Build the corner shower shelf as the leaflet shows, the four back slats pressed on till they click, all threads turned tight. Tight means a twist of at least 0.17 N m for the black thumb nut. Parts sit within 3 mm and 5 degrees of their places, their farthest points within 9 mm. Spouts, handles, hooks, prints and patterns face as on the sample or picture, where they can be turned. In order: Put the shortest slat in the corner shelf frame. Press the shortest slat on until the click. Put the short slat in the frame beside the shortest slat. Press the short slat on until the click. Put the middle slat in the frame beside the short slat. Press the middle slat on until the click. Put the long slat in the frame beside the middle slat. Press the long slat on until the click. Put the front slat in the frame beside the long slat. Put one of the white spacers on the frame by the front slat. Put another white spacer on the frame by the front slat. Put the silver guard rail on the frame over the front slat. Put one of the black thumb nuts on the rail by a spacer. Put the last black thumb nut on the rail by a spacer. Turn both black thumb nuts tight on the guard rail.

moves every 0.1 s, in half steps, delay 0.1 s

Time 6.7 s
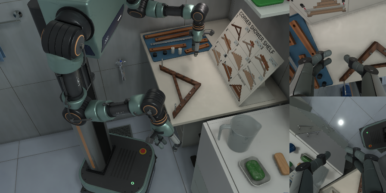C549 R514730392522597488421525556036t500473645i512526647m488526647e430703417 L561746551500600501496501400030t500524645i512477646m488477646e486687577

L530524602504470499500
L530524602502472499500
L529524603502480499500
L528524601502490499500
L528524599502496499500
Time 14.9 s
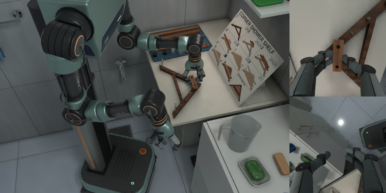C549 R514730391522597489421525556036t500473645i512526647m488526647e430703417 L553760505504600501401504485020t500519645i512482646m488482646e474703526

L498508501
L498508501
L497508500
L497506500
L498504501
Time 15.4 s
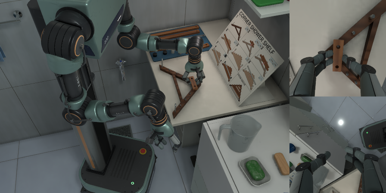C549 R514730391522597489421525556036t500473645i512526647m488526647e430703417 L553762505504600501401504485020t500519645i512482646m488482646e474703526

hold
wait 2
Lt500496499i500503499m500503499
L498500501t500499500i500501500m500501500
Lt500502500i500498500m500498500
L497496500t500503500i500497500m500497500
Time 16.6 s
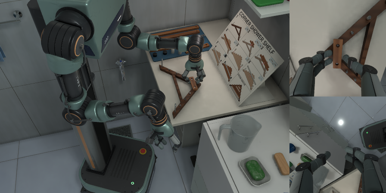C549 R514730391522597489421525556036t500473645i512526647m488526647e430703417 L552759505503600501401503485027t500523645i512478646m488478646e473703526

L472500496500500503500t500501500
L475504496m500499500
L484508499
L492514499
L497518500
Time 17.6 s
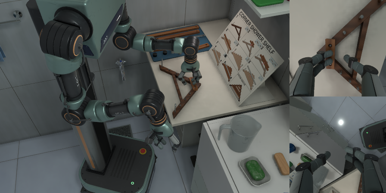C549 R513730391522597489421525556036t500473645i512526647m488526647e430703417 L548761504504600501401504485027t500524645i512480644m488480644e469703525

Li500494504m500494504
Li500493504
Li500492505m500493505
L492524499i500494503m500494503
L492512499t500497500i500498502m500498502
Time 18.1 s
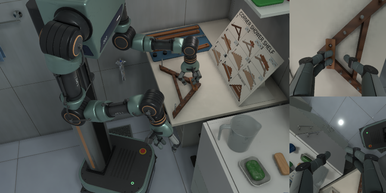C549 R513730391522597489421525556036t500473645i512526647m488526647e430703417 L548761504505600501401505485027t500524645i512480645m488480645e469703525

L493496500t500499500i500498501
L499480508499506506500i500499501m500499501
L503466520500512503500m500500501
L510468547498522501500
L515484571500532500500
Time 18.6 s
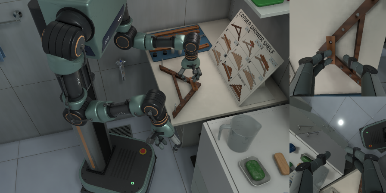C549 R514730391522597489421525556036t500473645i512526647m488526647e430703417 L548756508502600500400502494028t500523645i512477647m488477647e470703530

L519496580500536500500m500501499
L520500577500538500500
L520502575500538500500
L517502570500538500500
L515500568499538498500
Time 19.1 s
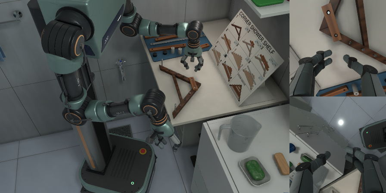C549 R514730392522597489421525556036t500473645i512526647m488526647e430703417 L554756528502600500404502528028t500523645i512477647m488479646e477700553

L515500568499538498500
L514502567500538500500
L517502567500538500500
L515500568500538500500
L516500565499538498500
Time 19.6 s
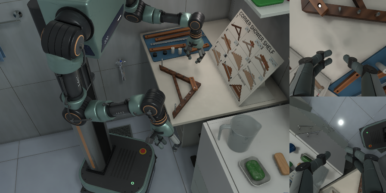C549 R514730392522597489421525556036t500473645i512526647m488526647e430703417 L558756546502600498420503559028t500523645i512477647m488478646e481692571

L515500568499538498500
L517500570499538498500
L518500571502538499500
L519500576502538499500
L519502576500538500500
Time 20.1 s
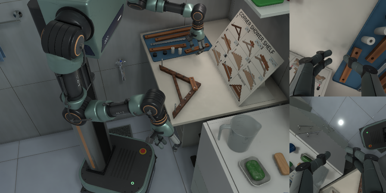C549 R514730392522597488421525556036t500473645i512526647m488526647e430703417 L563757565502600497445503583028t500523645i512477647m488478646e485683582

L520504577499536498500
L515510561499526498500
L508514538502514499500
L501510519
L499502506500502500500
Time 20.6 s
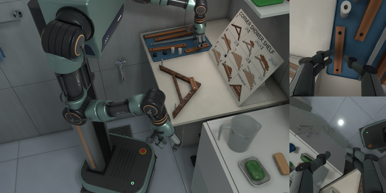C549 R514730392522597488421525556036t500473645i512526647m488526647e430703417 L567760579501600496463504593028t500523645i512477647m488478646e489680585

hold
hold
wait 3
L496498495
hold
hold
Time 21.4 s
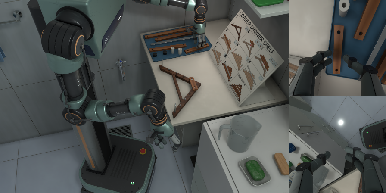C549 R514730392522597488421525556036t500473645i512526647m488526647e430703417 L567760579501600496463504593028t500523645i512477647m488478646e489680585

hold
L497510500502500499500
L499524498
L499524498
L499516498
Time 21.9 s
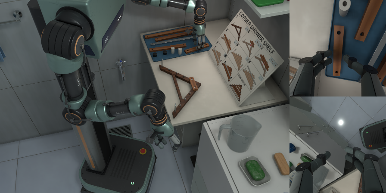C549 R514730392522597488421525556036t500473645i512526647m488526647e430703417 L567763579502600497463504593028t500523645i512477647m488478646e490682582

L497508500
hold
hold
hold
L499500498t500496500i500505500m500504500
hold
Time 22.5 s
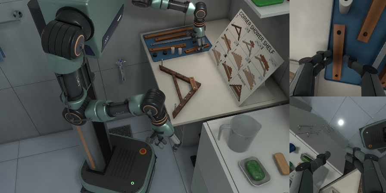C549 R514730392522597488421525556036t500473645i512526647m488526647e430703417 L567765579502600497463504593028t500523645i512478647m488478646e490683581

Lt500496500i500505500
L497496500t500501500i500505500m500501500
L497494500t500498499i500502499
L497490500t500494498i500504498m500503499
L496474498500494500500t500490497i500505498m500506498
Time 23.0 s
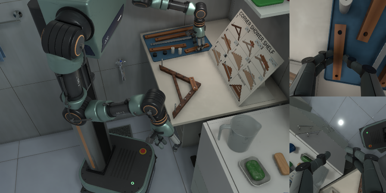C549 R514730392522597488421525556036t500473645i512526647m488526647e430703417 L567765579502600497463504593022t500521645i512482647m488481646e490682582

L496456495500486500500
L500444480500476500500i500506498m500506498
L500446460500466500500
L502462442500462500500
L502480432500462500500
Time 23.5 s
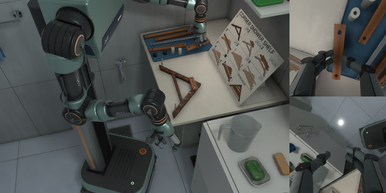C549 R514730392522597488421525556036t500473645i512526647m488526647e430703417 L567754574502600497445504583020t500519645i512482646m488481646e489680585

L504490428500462500500
L504494428500462500500
L501496424500462500500
L501496424500464500500
L501494434500472500500
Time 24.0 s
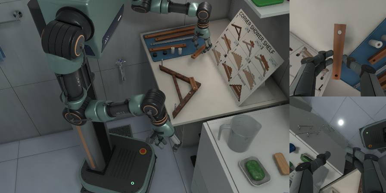C549 R514730392522597488421525556036t500473645i512526647m488526647e430703417 L569753554503600498419503559020t500519645i512482646m488481646e490690571

L500494450500484500500
L500496473500492500500
hold
L497498500
hold
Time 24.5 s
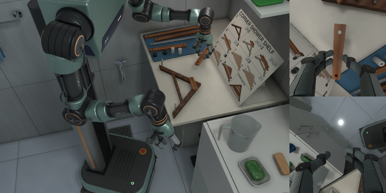C549 R514730391522597489421525556036t500473645i512526647m488526647e430703417 L569752545503600499413503550020t500519645i512482646m488481646e490693566

hold
hold
L499498498 B497498500
B487491500
B473482500
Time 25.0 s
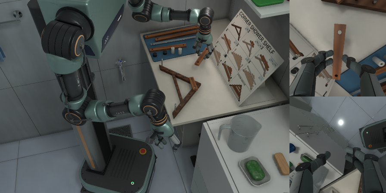C549 R514730391522597488421524556036t500473645i512526647m488526647e427703417 L569752545503600499413503550020t500519645i512482646m488481646e488693565

B462474501
B457471501
B457471501
B464476500
B476484500
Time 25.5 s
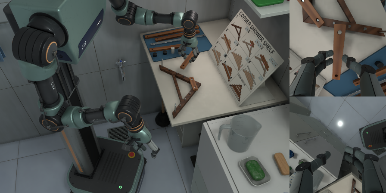C549 R488730383523597489421525556036t500473645i512526647m488526647e404703409 L543751538504600499413504550020t500519645i512482646m488481646e464693557

hold
hold
hold
hold
hold
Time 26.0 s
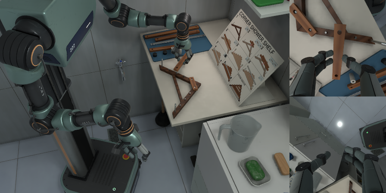C549 R487730383522597488421524556036t500473645i512526647m488526647e402703408 L542753537503600498413503550020t500519645i512482646m488481646e462693556

hold
hold
hold
hold
hold
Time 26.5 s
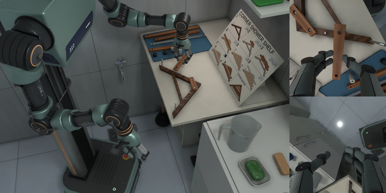C549 R485730382522597489421525556036t500473645i512526647m488526647e401703408 L540752536503600499413503550020t500519645i512482646m488481646e462693556

L498498497
L497498482499494498500
L497502465499484496500
L500504450497474492500
L503506440496466491500
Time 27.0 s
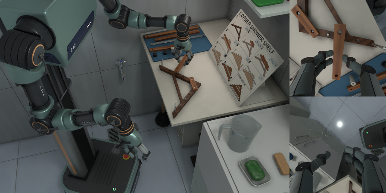C549 R486730383522597488421525556036t500473645i512526647m488526647e401703408 L541753532505600498410505543020t500519645i512482646m488481646e461695552

L504506438496462488500
L502506442496462488500
L498506444497462490500
L501506444499464488500
L502506442499464488500
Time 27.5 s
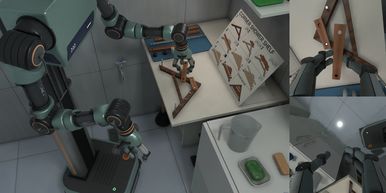C549 R486730382522597489421525556036t500473645i512526647m488526647e401703408 L542755516515599498402515510020t500519645i512482646m488481646e456700537

L502506442500464490500
L501506447501472492500
L501504457501482494500
L501506477499492496500
L500510493
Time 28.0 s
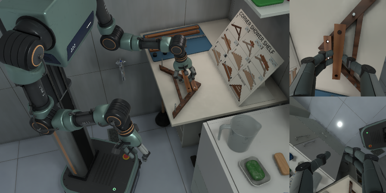C549 R486730382522597489421525556036t500473645i512526647m488526647e401703408 L543757503522597503404523486020t500519645i512482646m488481646e454702523

L497508502500500500500
L497504502
hold
hold
hold
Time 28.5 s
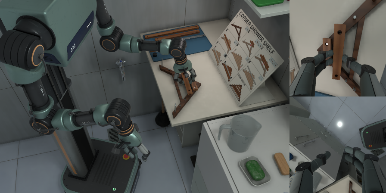C549 R486730382522597489421525556036t500473645i512526647m488526647e401703408 L543759503523597503404523485020t500519645i512482646m488481646e453702523

L498500501502498499500
L500504503503496500500
L498508501503496500500
L500508500
L497506500
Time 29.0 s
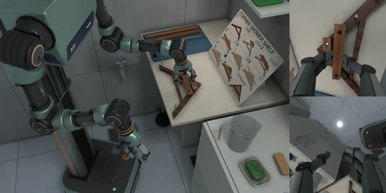C549 R486730382522597489421525556036t500473645i512526647m488526647e401703408 L544760503522597506404523484020t500519645i512482646m488481646e454702521

L500504500
L498504501
hold
hold
hold
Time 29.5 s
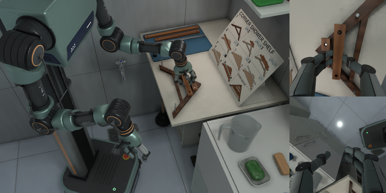C549 R486730382522597489421525556036t500473645i512526647m488526647e401703408 L544761503523597506404523484020t500519645i512482646m488481646e454702522

hold
hold
hold
L497500502
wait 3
Lt500495498i500506498m500506498
Lt500498500i500502500m500502500
Lt500501500i500499500m500499500
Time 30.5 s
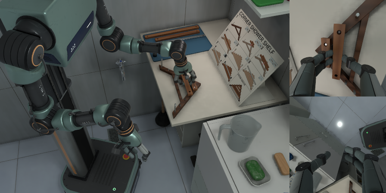C549 R486730382522597489421525556036t500473645i512526647m488526647e401703408 L544762503522597506404523484020t500518645i512481647m488481646e454702522

L498496501t500502500i500498500m500498500
L500488500498500507500t500503500i500497500m500497500
L500480500495502514500
L497482500496502518500t500503500m500499500
L490488500495502521500
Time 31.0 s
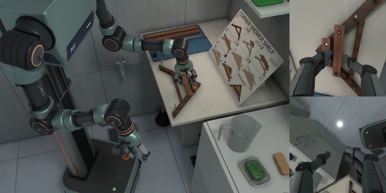C549 R486730382522597489421525556036t500473645i512526647m488526647e401703408 L543759503514599503402514484027t500521645i512478647m488478647e458701523

L482494499495502521500t500502501
L476498498496500518500
L479502498t500501501m500499500
L486506498500500503500t500501500
L492514499
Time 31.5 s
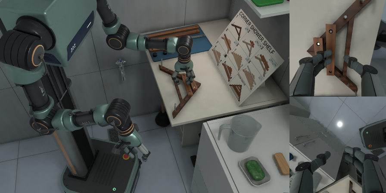C549 R486730382522597489421525556036t500473645i512526647m488526647e401703408 L539759503502600500401502484029t500524646i512478647m488477647e461701523

L497518500
L497522500i500499500
L496526501
L493526500i500497501
L493526500i500495502m500497502
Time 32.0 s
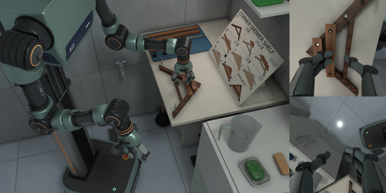C549 R485730382522597489421525556036t500473645i512526647m488526647e402703408 L539761503504600501401504484027t500524646i512480645m488479645e461701523

Li500495503m500496503
L492524499i500494503
Li500493504m500495504
Li500492504m500494504
L492522499i500492504
L492510499i500491504m500493504
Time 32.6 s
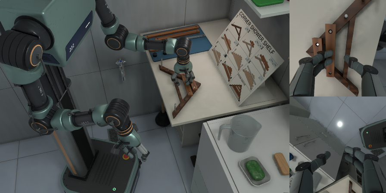C549 R485730382522597489421525556036t500473645i512526647m488526647e402703408 L539761503505600501401505484028t500524645i512480645m488479645e460701523

L493494500i500491504
L495476504499496506500i500492503m500494503
L497462512500490503500
L490464537498480501500i500503499m500502499
L482476563500470500500i500505498m500504498
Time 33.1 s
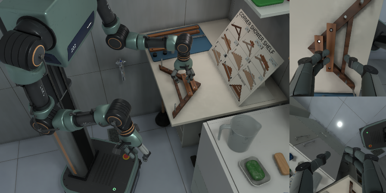C549 R486730382522597489421525556036t500473645i512526647m488526647e402703408 L538755506502600501403502477035t500524645i512471649m488473649e460701527

L481488576500464500500i500506498
L485496573500462500500m500503498
L487498569500462500500i500502499
L485500568500462500500
L486498565500462500500
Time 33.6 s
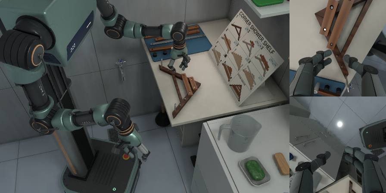C549 R486730382522597489421525556036t500473645i512526647m488526647e401703408 L534753525502600501416502446030t500524645i512477647m488477646e456698547

L486498562500464500500
L486498562502464499500
L487498559502464499500
L487498559500464500500
L485500561500462500500
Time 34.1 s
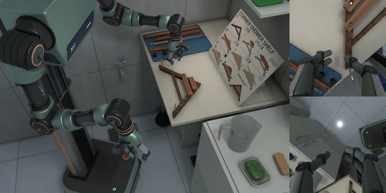C549 R486730382522597489421525556036t500473645i512526647m488526647e401703408 L531753541501600502439503421030t500524645i512477647m488477646e454691563

L486498562502462499500
L485498561502462499500
L485498561500462500500
L485498561500464500500
L485498563500464500500
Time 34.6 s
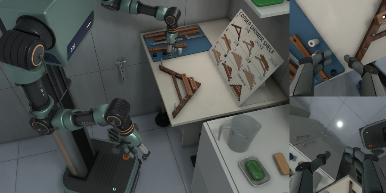C549 R486730383522597489421525556036t500473645i512526647m488526647e401703408 L527753558501600503470503405030t500524645i512477647m488477646e452680578

L486498565500462500500
L485498568502462499500
L484500569502464499500
L482506573500464500500
L484512569500466500500
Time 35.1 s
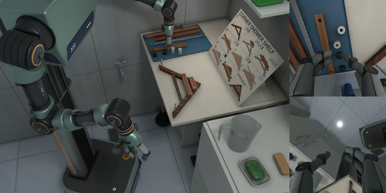C549 R486730383522597489421525556036t500473645i512526647m488526647e401703408 L524754576500600504503504400030t500524645i512477647m488477646e452666590

L488522548500474500500
L493530520502486499500
L496522505
hold
L499498498
